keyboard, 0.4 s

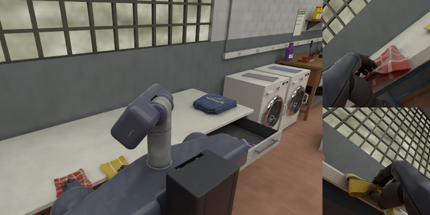R -221 808 966, -59 31 75, -19 -95 24, 3, tips 16 39 123, 22 57 125, 4 56 125, -13 52 123, -27 53 109. L -428 823 838, -41 76 51, 47 65 -59, 76, tips 15 0 124, 21 -91 125, 4 -91 125, -13 -91 122, -27 -92 108. Base. Camera 1611, 0 40 92, 100 0 0

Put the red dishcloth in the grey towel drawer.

R> x3 index 1 -1 0 L> a1 f1 w2 i1 j1 x11 thumb 0 -2 0 index 0 4 0 middle 0 4 0 ring 0 4 0 little 0 5 1
